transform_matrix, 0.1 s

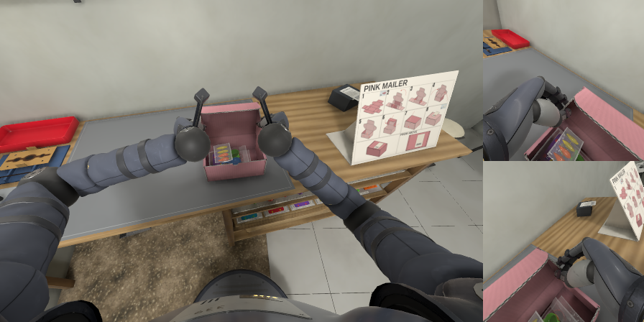R 591 -93 189, 66 41 -63, 52 -85 0, 0, tips 18 38 125, 25 55 127, 6 51 123, -9 40 61, -20 40 54. L 583 108 190, 69 -35 -64, -45 -89 0, 1, tips 16 -39 124, 21 -58 126, 4 -53 125, -12 -55 122, -28 -52 109. Base. Head -3 52. Camera 126 -4 578, 62 -3 -78, -5 -100 0
right matrix: 0.540 0.524 0.658 0.591 0.332 -0.851 0.406 -0.093 0.774 -0.001 -0.634 0.189; gripper: 0.000; thumb: 0.018 0.038 0.125; index: 0.025 0.055 0.127; middle: 0.006 0.051 0.123; ring: -0.009 0.040 0.061; little: -0.020 0.040 0.054
left matrix: 0.569 -0.449 0.689 0.583 -0.285 -0.894 -0.346 0.108 0.771 0.001 -0.637 0.190; gripper: 0.001; thumb: 0.016 -0.039 0.124; index: 0.021 -0.058 0.126; middle: 0.004 -0.053 0.125; ring: -0.012 -0.055 0.122; little: -0.028 -0.052 0.109
base: 0.000 0.000 0.000
head: -0.045 0.901

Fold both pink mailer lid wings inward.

right matrix: 0.556 0.517 0.651 0.577 0.326 -0.856 0.401 -0.083 0.764 -0.011 -0.645 0.178; thumb: 0.017 0.052 0.120; index: 0.022 0.043 0.122; middle: 0.006 0.051 0.124; ring: -0.010 0.040 0.058; little: -0.020 0.040 0.052
left matrix: 0.579 -0.437 0.688 0.568 -0.277 -0.899 -0.339 0.098 0.766 0.006 -0.642 0.178; gripper: 0.000; thumb: 0.016 -0.050 0.120; index: 0.021 -0.048 0.123; middle: 0.004 -0.050 0.124; ring: -0.012 -0.054 0.121
